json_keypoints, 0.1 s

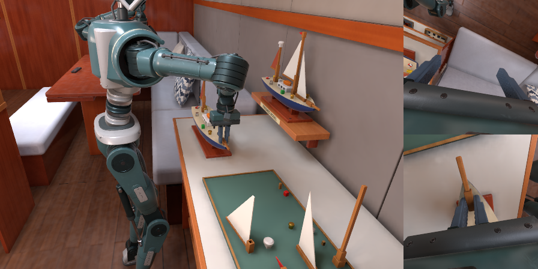R 351 -233 108, 0 0 -100, -99 13 0, 13. L 174 458 360, 1 -1 -100, 0 100 -1, 110. Base. Camera -106 -1139 629, 33 83 -44, 93 -36 2
{"right": {"points": [350.9, -232.8, 228.3, 367.7, -234.9, 108.3, 334.6, -230.5, 108.3]}, "left": {"points": [173.2, 459.2, 480.2, 174.0, 522.8, 359.5, 173.9, 392.8, 361.0]}, "base": [0.0, 0.0, 0.000]}

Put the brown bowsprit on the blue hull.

{"right": {"points": [350.9, -232.9, 228.4, 375.1, -236.0, 108.4, 327.2, -229.5, 108.3]}, "left": {"points": [173.1, 459.1, 480.1, 173.8, 522.7, 359.3, 173.7, 392.7, 360.8]}, "base": [0.0, -0.1, 0.000]}
